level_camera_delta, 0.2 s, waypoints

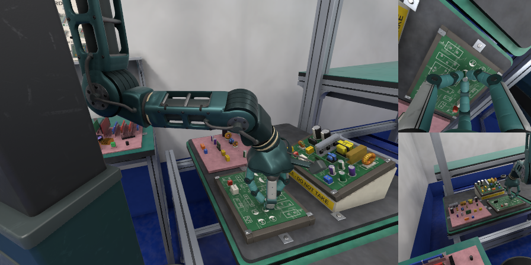R 142 336 345, 4 100 -4, -94 2 -34, 7, tips 0 -11 151, 11 6 151, -11 6 151. Base. Camera 334, -3 40 92, 100 6 0

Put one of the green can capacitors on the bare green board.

R500501500500500500493t500506497i491493494m508494495 B500500500
